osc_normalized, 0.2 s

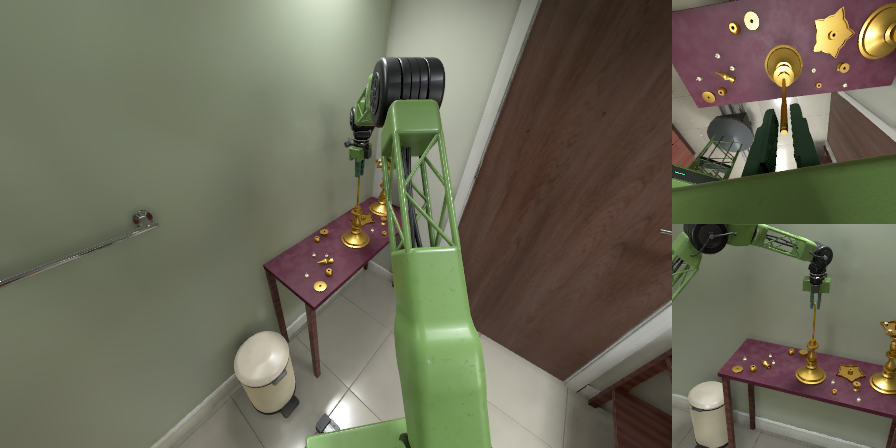R 984 -68 1064, 0 0 -100, 73 -68 0, 17. Base. Head -9 35. Camera 27 182 1504, 81 -12 -58, -15 -99 0

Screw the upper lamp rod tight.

[0.000, 0.000, 0.000, 0.001, 0.000, 0.505, 0.67, 0.000, 0.000, 0.000, 0.000, 0.000]
